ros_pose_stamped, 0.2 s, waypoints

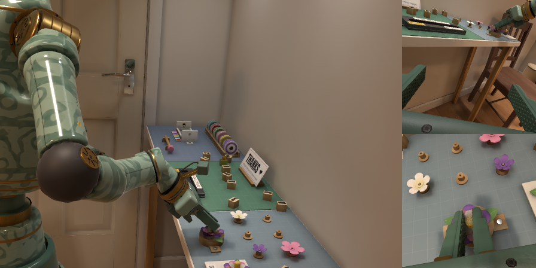R 382 -407 849, 68 -27 -68, -36 -93 0, 11. L 295 72 814, 41 -91 -11, -90 -42 9, 110. Base. Camera -170 -1102 1353, 55 78 -31, 83 -55 9
right_pose: {position: {x: 0.3815, y: -0.4066, z: 0.8490}, orientation: {x: 0.902, y: -0.167, z: 0.391, w: 0.074}}
right_gripper: {position: 0.0107}
left_pose: {position: {x: 0.2954, y: 0.0719, z: 0.8140}, orientation: {x: 0.644, y: -0.377, z: 0.542, w: 0.387}}
left_gripper: {position: 0.1100}
base: {forward: 0.0000, left: 0.0000, turn_left: 0.000}

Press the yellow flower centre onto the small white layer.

right_pose: {position: {x: 0.3817, y: -0.4067, z: 0.8496}, orientation: {x: 0.902, y: -0.167, z: 0.392, w: 0.074}}
right_gripper: {position: 0.0000}
left_pose: {position: {x: 0.2961, y: 0.0713, z: 0.8141}, orientation: {x: 0.644, y: -0.377, z: 0.541, w: 0.387}}
base: {forward: 0.0001, left: 0.0000, turn_left: 0.000}
